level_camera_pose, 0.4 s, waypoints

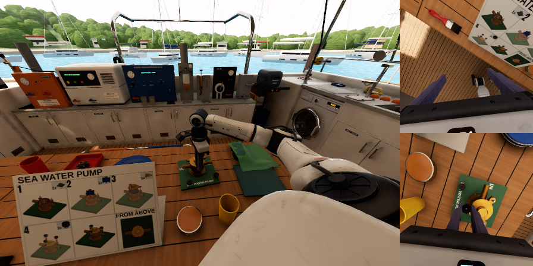R -4 489 465, 0 100 0, -33 0 94, 25. L -468 286 0, 0 100 0, 69 0 72, 128. Base. Head -46 33. Camera 595, 0 54 84, 100 0 0
R499622366500600500467500594025 L383571250500600500569500572128 B500500500 E500500

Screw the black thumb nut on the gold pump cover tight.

R499622366500600500467500595035
